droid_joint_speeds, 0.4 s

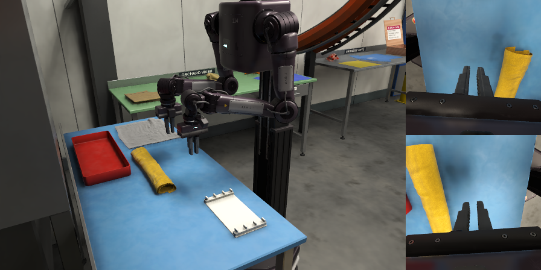R joints -9 -7 -6 111 -33 -104 127, 385 -126 143, 0 0 -100, -100 1 0, 12. L joints -6 7 -24 111 17 -103 98, 387 123 142, 0 0 -100, 100 -1 0, 12. Torso joints 890. Base. Camera 857 1141 677, -42 -82 -39, -89 46 -3

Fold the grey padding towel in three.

[0.00, 0.00, 0.01, 0.00, 0.00, 0.00, -0.01, 0.89, 0.00, 0.00, -0.01, 0.00, 0.00, 0.00, 0.01, 0.89, 0.000, -0.003, -0.095, 0.001]
